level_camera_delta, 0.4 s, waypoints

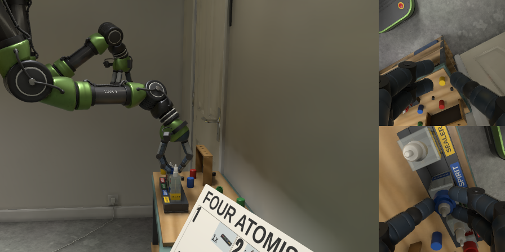R -38 309 1055, 2 100 0, -99 2 17, 14, tips 0 -15 144, 12 16 146, -12 16 146. L -261 110 1406, 0 100 0, 44 0 90, 17, tips 0 18 145, 12 -17 147, -12 -16 146. Base. Camera 1251, 0 16 99, 100 -3 0

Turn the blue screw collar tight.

R500499500500527500486t500521490i500481492m500482493 L500500500500500500501t500499500i500500500m500500500 B500500500
